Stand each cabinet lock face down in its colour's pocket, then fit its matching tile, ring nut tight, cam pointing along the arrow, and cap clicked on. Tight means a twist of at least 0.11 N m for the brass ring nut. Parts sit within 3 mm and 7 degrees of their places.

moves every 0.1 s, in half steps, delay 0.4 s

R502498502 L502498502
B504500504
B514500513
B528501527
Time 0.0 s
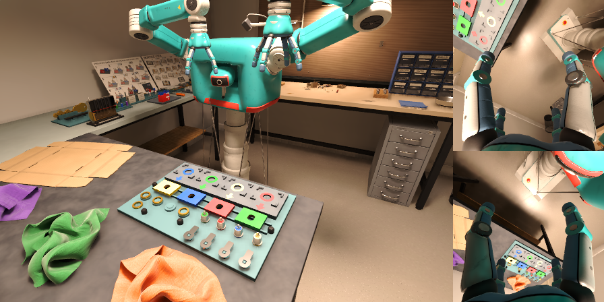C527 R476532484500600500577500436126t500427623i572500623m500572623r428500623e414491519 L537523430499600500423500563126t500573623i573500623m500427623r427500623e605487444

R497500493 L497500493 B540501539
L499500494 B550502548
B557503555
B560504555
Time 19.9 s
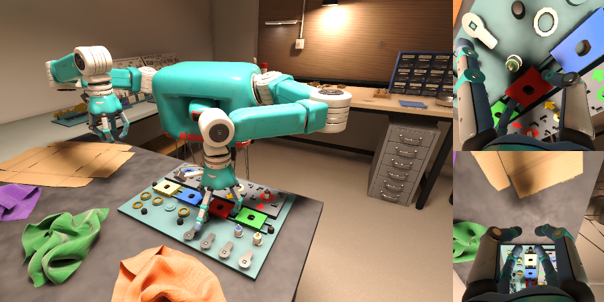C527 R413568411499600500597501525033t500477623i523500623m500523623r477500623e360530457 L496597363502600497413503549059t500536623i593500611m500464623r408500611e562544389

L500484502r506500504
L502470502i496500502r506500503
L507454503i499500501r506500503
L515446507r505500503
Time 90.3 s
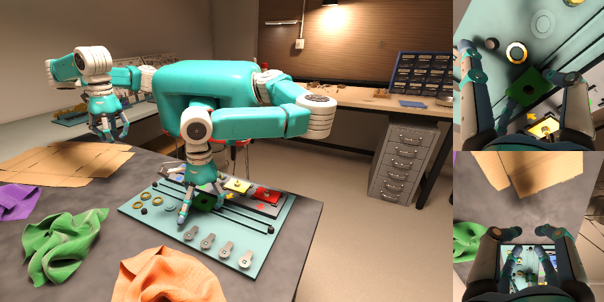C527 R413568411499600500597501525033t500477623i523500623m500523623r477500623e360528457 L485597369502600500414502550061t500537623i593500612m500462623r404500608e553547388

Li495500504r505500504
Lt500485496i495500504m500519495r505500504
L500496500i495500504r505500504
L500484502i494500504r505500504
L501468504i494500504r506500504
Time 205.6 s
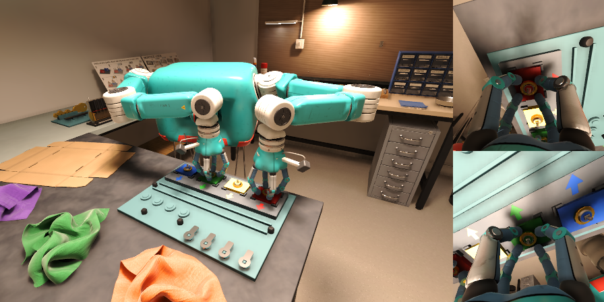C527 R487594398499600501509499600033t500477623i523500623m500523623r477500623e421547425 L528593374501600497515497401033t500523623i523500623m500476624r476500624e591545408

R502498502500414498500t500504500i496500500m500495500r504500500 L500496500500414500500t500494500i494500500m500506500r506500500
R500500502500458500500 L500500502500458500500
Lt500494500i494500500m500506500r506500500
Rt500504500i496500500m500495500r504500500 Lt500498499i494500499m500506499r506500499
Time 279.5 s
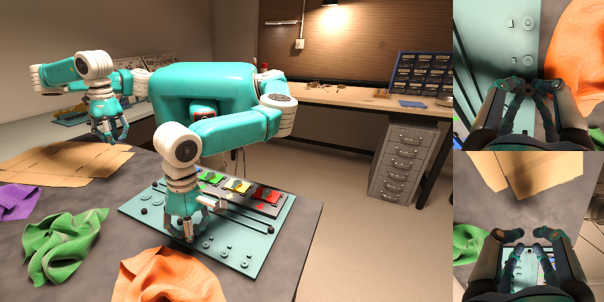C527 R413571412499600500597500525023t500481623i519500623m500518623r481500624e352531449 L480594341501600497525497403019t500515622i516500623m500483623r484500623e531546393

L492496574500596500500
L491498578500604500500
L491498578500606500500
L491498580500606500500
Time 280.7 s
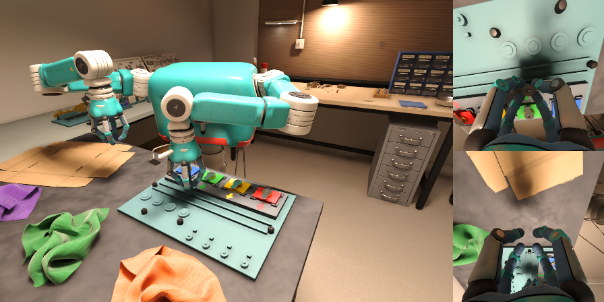C527 R413571412499600500597500525023t500481623i519500623m500518623r481500624e352531449 L474588380502600496400502500019t500515622i516500623m500483623r484500623e543546392

L493502556502576500500
L496504542502556500500
L499504528500538500500i486499493m499516492r515499492
L499502516500522500500i486499493m499516492r515499492
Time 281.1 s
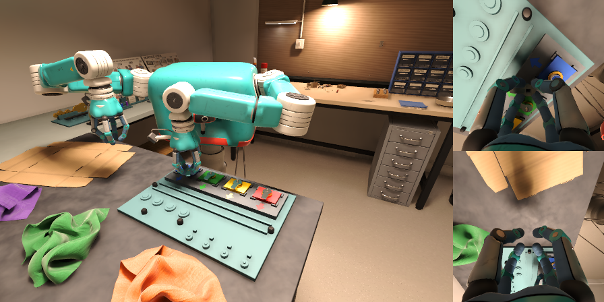C527 R413571412499600500597500525023t500481623i519500623m500518623r481500624e352531449 L471589397502600497430504572019t500515622i516500623m500483623r484500623e541546392

L498500508502510500500i486499493m499516492r515499492
Li486499493m499516492r515499492
L500498502500500500500i486499493m499516492r515499493
Li486498493m499516492r515499493
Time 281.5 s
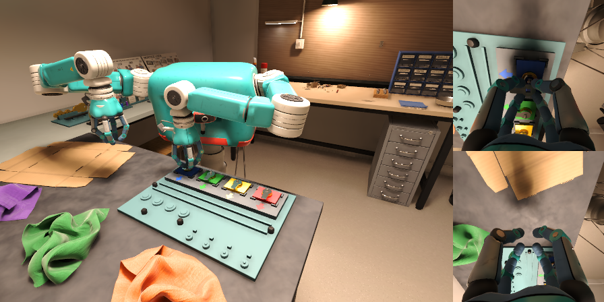C527 R413571412499600500597500525023t500481623i519500623m500518623r481500624e352531449 L470590406502600497469504595019t500515622i516500623m500483623r484500623e538547392

Li486498493m499516492r515498493
Li486498493m499516492r515498492
Li486498493m499516492r515498492
Li486498493m499516492r515498492
Li486498493m499516492r515498492
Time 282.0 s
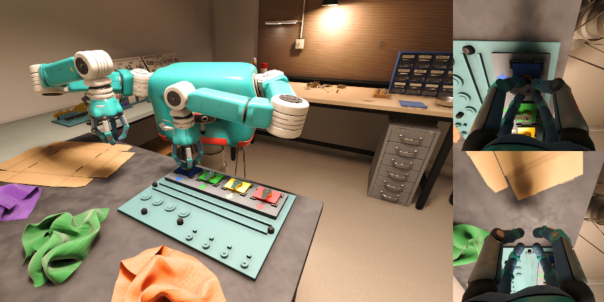C527 R413571412499600500597500525023t500481623i519500623m500518623r481500624e352531449 L470591407502600497473503596019t500515622i516500623m500483623r484500623e538548392

Li486498493m499516492r515498493
L495496503496496501500i486498493m499516492r515498493
L489496504495492503500i486498493m499516492r515498493
L491500504497494504500i486498493m499516492r515498492
L498506502i486498493m499516492r515498492
L502508500i486498493m499516492r515498492
L502508500i486498493m499516492r515498492
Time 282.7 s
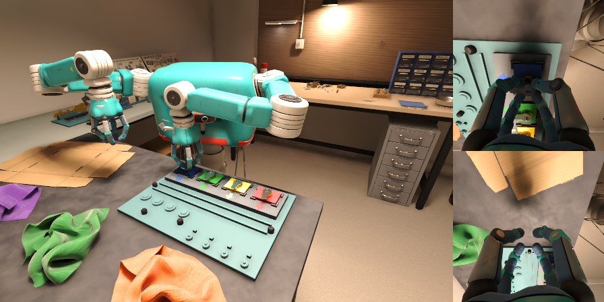C527 R413571412499600500597500525023t500481623i519500623m500518623r481500624e352531449 L469591407501600496471504596019t500515622i516500623m500483623r484500623e537547392

L500506502i486498493m499516492r515498493
L500502502i486498493m499516492r515498493
Li486498493m499516492r515498493
Li486498493m499516492r515498493
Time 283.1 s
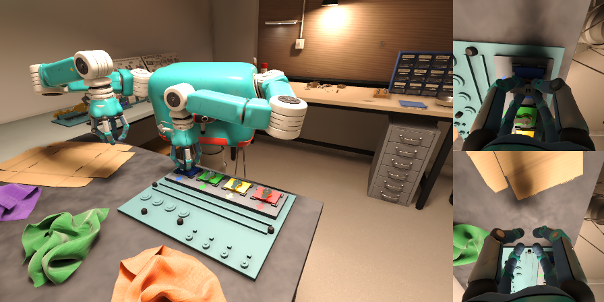C527 R413571412499600500597500525023t500481623i519500623m500518623r481500624e352531449 L468593407500600495469505595019t500515622i516500623m500483623r484500623e537548392

Li486498493m499516492r515498493
Li486498493m499516492r515498493
Li486498493m499516492r515498493
Li486498493m499516492r515498493
Li486498493m499516492r515498493
Li486498493m499516492r515498493
Li486498493m499516492r515498493
Li486498493m499516492r515498493
L502500502i486498493m499516492r515498493
Li486498493m499516492r515498493
L500500500i486498493m499516492r514498493
Li486498493m499516492r514498493
Li486497493m499516492r514498493
Li486497493m499516492r514497493
Lt500496498i493499497m499508496r508499497
L500502502t500501500i499500500m500501500r501500500
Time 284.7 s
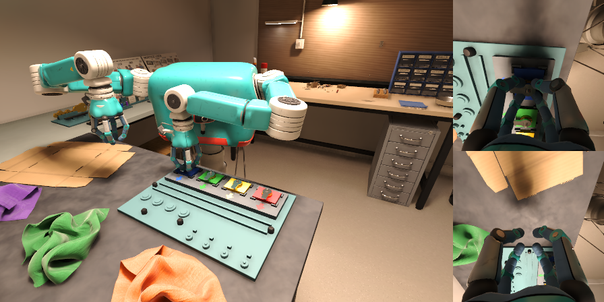C527 R413570412499600500597500525023t500481623i519500623m500518623r481500624e352531449 L468593407500600495470505595019t500515622i516500623m500483623r484500623e537549392

Lt500502500i501500500m500499500r499500500
Lt500503500i502500500m500497500r497500500
Lt500503500i503500499m500496499r496500500
Lt500503500i503500499r496500500
Li503500500r496500500
Lm500499500
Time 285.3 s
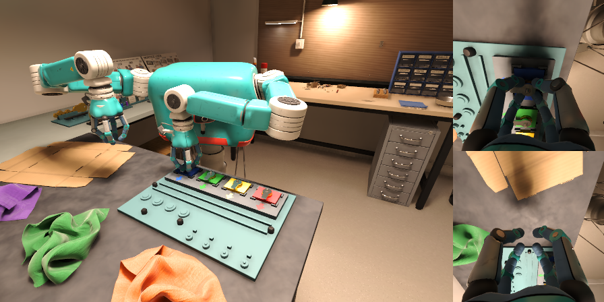C527 R413570412499600500597500525023t500481623i519500623m500518623r481500624e352531449 L468594407500600495469505595022t500517623i518500624m500482624r483500623e537549392

Lt500501500i502500500
hold
Lt500501500i501500500
hold
hold
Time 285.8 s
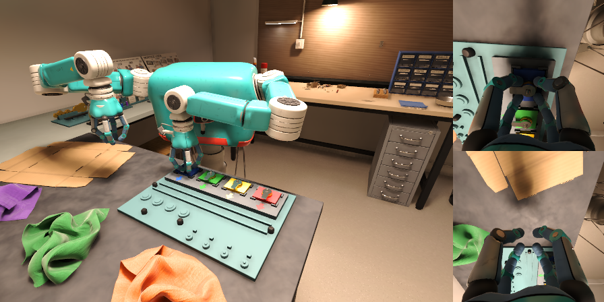C527 R413571412499600500597500525023t500481623i519500623m500518623r481500624e352531449 L468594407500600495470505595029t500521623i521500623m500478623r478500623e537549392

hold
L502482500t500497500i496500500m500504500r504500500
L502468500
L504466499t500501500i499500500m500501500r501500500
L509472494500496500500t500497499i493500498m500506498r506500498
L521482478500492500500t500499500i499500500m500501500r501500500
L534492460500488500500t500497499i495500498m500505498r504500498
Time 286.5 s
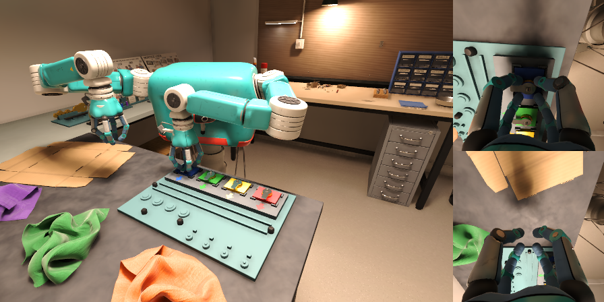C527 R413571412499600500597500525023t500481623i519500623m500518623r481500624e352531449 L468592407500600495469505595027t500520623i521500623m500479623r479500623e537549392

L550496444500482500500t500494498i491500496m500508497r508500497
L560496434500476500500t500492496i487500494m500512494r512500494
L565494429500476500500t500493497i490500495m500510496r510500496
L565496427500476500500t500505503i508500504m500493504r494500504
